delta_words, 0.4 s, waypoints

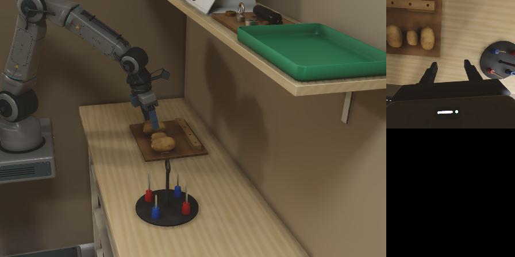R -116 686 1504, 22 97 12, 45 1 -90, 64. Camera 875, 2 43 90, 100 -4 0

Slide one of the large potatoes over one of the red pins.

R right 9 down 93 away 115 tipnear 4 cw 9 tipleft 9
